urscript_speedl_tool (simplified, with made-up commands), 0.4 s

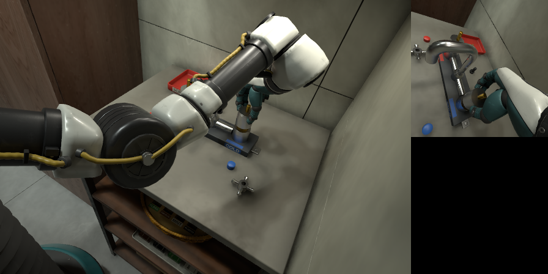R 150 390 497, 0 100 0, -24 0 97, 36, tips 15 20 124, 24 72 125, 6 72 125, -10 42 56, -22 42 51. Base. Camera 500, 8 70 71, 99 -11 0

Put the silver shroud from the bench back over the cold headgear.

speedl(in_tool([0.000, 0.000, 0.025, 0.00, 0.00, 0.00]), a=5)
rq_move(198)
set_thumb([0.000, 0.000, 0.000])
set_index([0.000, 0.000, 0.000])
set_middle([0.000, 0.000, 0.000])
set_ring([0.000, 0.000, 0.000])
set_little([0.000, 0.000, 0.000])
set_base([0.000, 0.000, 0.000])
